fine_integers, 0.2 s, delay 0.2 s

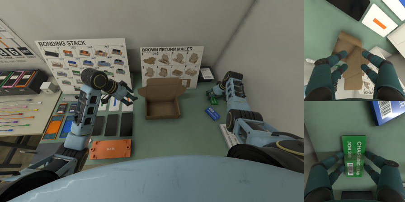R 502 -508 867, 9 0 -100, 4 100 0, 49, tips 18 -32 131, 19 33 131, -19 33 131, -19 -32 131. L 444 63 1056, 17 -44 -88, 90 43 -4, 33, tips 18 24 132, 19 -24 131, -19 -24 131, -19 24 131. Base. Head -7 59. Camera 121 -10 1537, 51 -6 -86, -12 -99 0
50185,-50785,86720,668,30551,-23,4854,1815,-3220,13068,1857,3254,13108,-1857,3259,13106,-1857,-3211,13091,44416,6286,105598,14375,23092,-4047,3265,1832,2448,13156,1857,-2437,13143,-1857,-2421,13110,-1857,2405,13094,0,0,0,-1192,10296

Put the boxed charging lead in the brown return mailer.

50185,-50789,86724,668,30551,-24,2778,1815,-1872,12879,1857,1318,12726,-1857,1385,12730,-1857,-1365,12726,44409,6288,105595,14374,23093,-4054,3291,1832,2451,13154,1857,-2440,13137,-1857,-2424,13106,-1857,2366,13087,-15,3,-1,-1195,10293
